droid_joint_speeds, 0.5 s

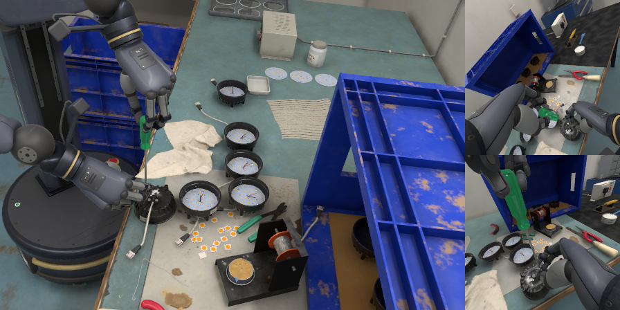R joints 70 42 -99 89 63 -13 72, 599 -62 95, -6 71 -71, 100 9 0, 5, tips 15 37 124, 24 60 126, 6 54 124, -10 40 62, -21 40 56. L joints 98 7 -96 81 63 -82 88, 606 -48 263, -2 -2 -100, -98 -18 2, 11, tips 14 -34 124, 24 -59 125, 6 -60 125, -10 -43 56, -22 -42 51. Torso joints 693. Camera 1139 -360 743, -52 53 -67, 65 75 9

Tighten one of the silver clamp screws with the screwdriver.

[-0.02, -0.01, 0.02, 0.00, -0.02, -0.01, 0.01, 0.86, 0.000, -0.001, 0.000, 0.000, -0.004, -0.001, 0.000, 0.002, 0.002, 0.000, 0.000, 0.005, -0.001, 0.000, 0.005, 0.00, 0.00, 0.00, 0.00, 0.00, 0.00, 0.00, 1.00, 0.000, 0.000, 0.000, 0.000, 0.000, 0.000, 0.000, 0.000, 0.000, 0.000, 0.000, 0.000, 0.000, 0.000, 0.000, 0.000]
